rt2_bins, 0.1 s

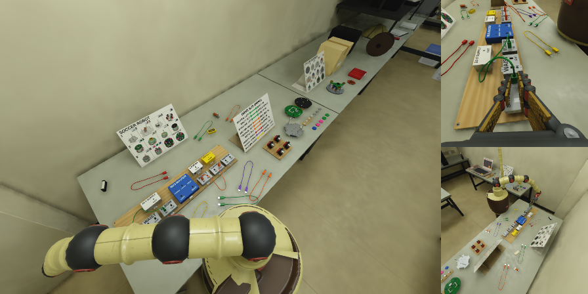R 487 361 97, -7 -80 -59, -100 8 1, 15. Base. Camera 33 149 1083, 44 -42 -79, -69 -72 1

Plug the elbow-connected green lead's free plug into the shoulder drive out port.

0 128 127 127 128 128 128 254 128 128 128
